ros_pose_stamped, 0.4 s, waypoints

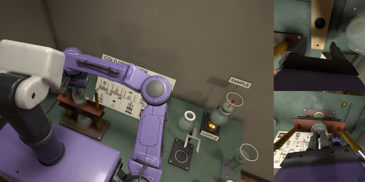R 362 139 991, 0 0 -100, -26 97 0, 13. L 491 257 764, 0 0 -100, 100 -7 0, 76. Base. Camera -60 -224 1729, 59 14 -79, 37 -92 11
right_pose: {position: {x: 0.3620, y: 0.1386, z: 0.9912}, orientation: {x: 0.131, y: -0.991, z: -0.002, w: 0.002}}
right_gripper: {position: 0.0125}
left_pose: {position: {x: 0.4912, y: 0.2569, z: 0.7645}, orientation: {x: -0.733, y: -0.681, z: 0.000, w: 0.001}}
left_gripper: {position: 0.0763}
base: {forward: 0.0000, left: 0.0000, turn_left: 0.000}

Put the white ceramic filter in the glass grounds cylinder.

right_pose: {position: {x: 0.3620, y: 0.1390, z: 0.9715}, orientation: {x: 0.131, y: -0.991, z: -0.002, w: 0.001}}
right_gripper: {position: 0.0062}
left_pose: {position: {x: 0.4911, y: 0.2569, z: 0.7645}, orientation: {x: -0.733, y: -0.681, z: 0.000, w: 0.001}}
base: {forward: 0.0002, left: 0.0000, turn_left: 0.000}
